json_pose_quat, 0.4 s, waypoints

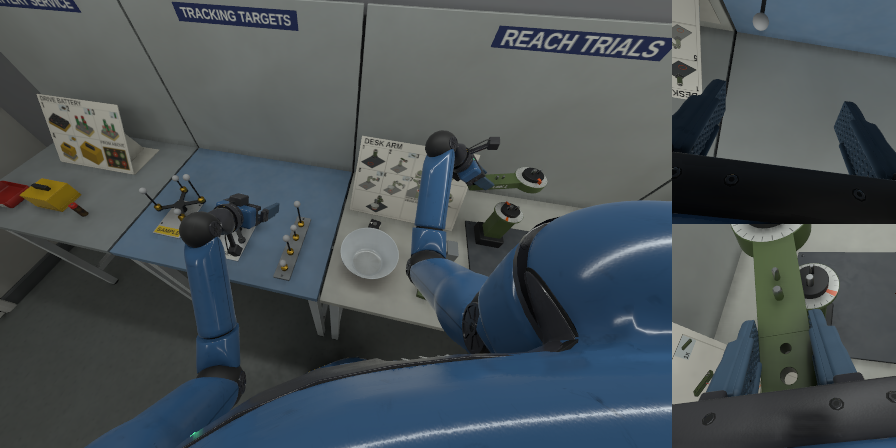R 460 -631 282, -21 -78 -59, -96 28 -2, 42. L 600 32 271, 66 -49 -57, 59 80 0, 94. Base. Camera 99 -24 811, 55 -19 -82, -33 -94 0
{"right": {"position": [0.460, -0.631, 0.282], "rotation": [0.358, 0.531, -0.715, 0.280], "gripper": 0.042}, "left": {"position": [0.600, 0.032, 0.271], "rotation": [0.440, 0.278, 0.842, -0.144], "gripper": 0.094}, "base": [0.000, 0.000, 0.000]}

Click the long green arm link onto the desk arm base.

{"right": {"position": [0.470, -0.744, 0.250], "rotation": [0.384, 0.436, -0.785, 0.215], "gripper": 0.031}}
